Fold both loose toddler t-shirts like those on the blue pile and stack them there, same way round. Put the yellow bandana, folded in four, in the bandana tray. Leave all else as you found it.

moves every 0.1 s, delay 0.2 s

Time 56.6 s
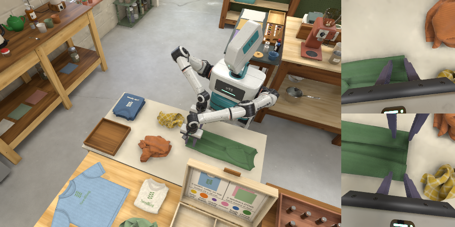C550 R543806464492598483409500541039e512700528 L531806433502600505409500541040e603728440

R500505500 L500506500e499499502
R500503500 Le498498503
hold
hold
R500501500500500500497 L500501500500500500497
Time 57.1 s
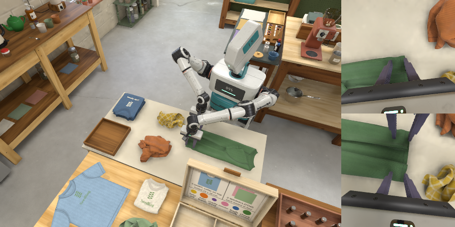C550 R543809464492598483409500541039e513701526 L531809433502600505409500541040e603729440

R499501500500500500508
hold
L500501500500500499508
R500501500500500500497 L500501500500500499497
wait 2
R500501500500500500508 L500501500500500500508
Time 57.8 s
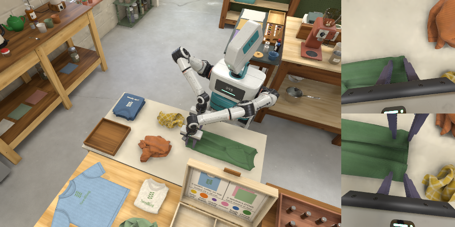C550 R543809464492598483409500541037e512701526 L531809433502600505409500541038e602729441

R500501500500500500497 L500501500500500500497
hold
hold
hold
R500501500500500500497 L501501500500500500497
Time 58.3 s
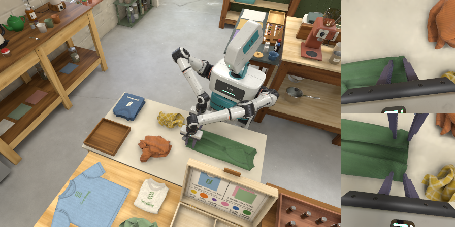C550 R543809464492598483409500541034e512701526 L531809433502600505409500541036e602729441

hold
R500501500500500500497 L500501500500500500497
hold
R500501500500500500497 L500501500500500500497
hold
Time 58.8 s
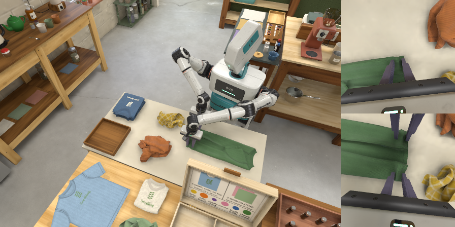C550 R543809464492598483409500541025e513701526 L531809433502600505409500541026e603728441

R500501500500500500497 L500501500500500500497
hold
R500501500500500500497 L500501500500500500497
hold
R500501500500500500497 L500501500500500500497
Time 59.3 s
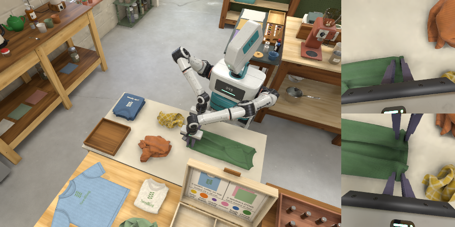C550 R543809464492598483409500541020e513701526 L531809433502600505409500541021e603728441

hold
R499501500500500500497 L500501500500500500497
hold
R500501500500500500497 L500501500500500500497
hold
